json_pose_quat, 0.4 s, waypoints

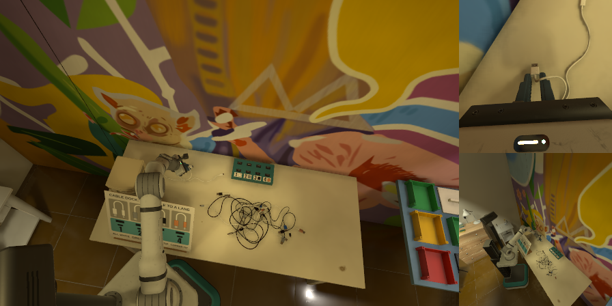R 611 382 781, 50 -17 -85, -40 -91 -6, 14. Base. Camera 173 -166 2194, 41 26 -87, 62 -78 6
{"arm": {"position": [0.611, 0.382, 0.781], "rotation": [0.028, 0.939, -0.207, 0.275], "gripper": 0.014}, "base": [0.000, 0.000, 0.000]}

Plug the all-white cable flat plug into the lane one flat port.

{"arm": {"position": [0.647, 0.358, 0.835], "rotation": [-0.009, 0.872, -0.434, 0.226], "gripper": 0.000}}
